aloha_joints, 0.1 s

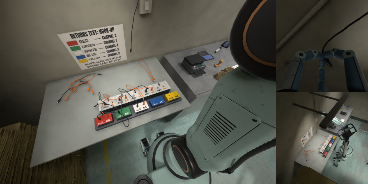R joints 0 2 61 6 19 -118, 643 12 1621, 100 4 0, -4 92 -38, 0, tips 0 -2 133, 10 7 132, -8 5 132. Torso joints 268. Base. Camera 39 189 1503, 51 -17 -85, -31 -95 0
[-0.007, 0.038, 1.060, 0.099, 0.332, -2.059, 0.00, 0.000, -0.002, 0.133, 0.010, 0.007, 0.132, -0.008, 0.005, 0.132, 0.268, 0.000, 0.000, 0.000]

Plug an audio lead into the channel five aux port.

[-0.007, 0.053, 1.014, 0.112, 0.287, -2.037, 0.07, 0.000, 0.014, 0.119, -0.010, -0.006, 0.115, 0.010, -0.006, 0.115, 0.268, 0.000, 0.000, 0.000]
